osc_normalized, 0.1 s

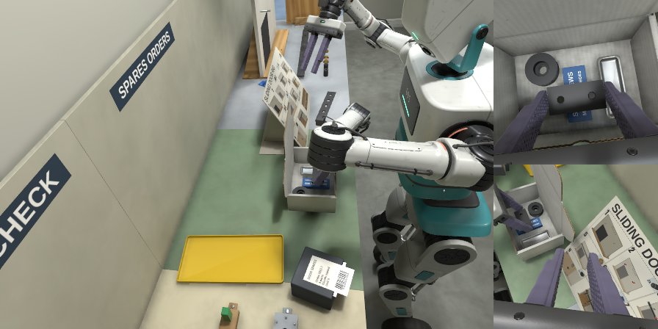R 418 -264 322, 35 51 -78, 83 -56 0, 34. L 379 -1 71, 41 0 -91, 0 -100 0, 79. Base. Camera 372 793 891, 22 -69 -69, -97 -18 -14

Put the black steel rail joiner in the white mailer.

[0.000, 0.000, 0.000, 0.000, 0.000, 0.000, 0.47, 0.001, 0.000, -0.056, 0.000, 0.000, 0.000, -0.12, 0.000, 0.000, 0.000]
